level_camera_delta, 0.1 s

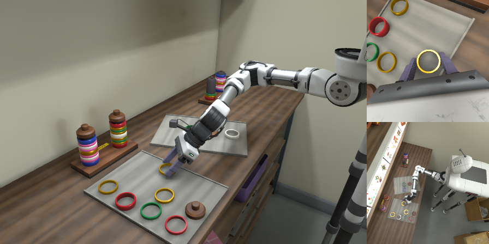R -38 560 727, -63 77 -10, -15 0 99, 58. Base. Camera 588, 1 47 88, 100 -3 0

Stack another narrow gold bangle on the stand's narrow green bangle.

R501465504500500500495 B500500500
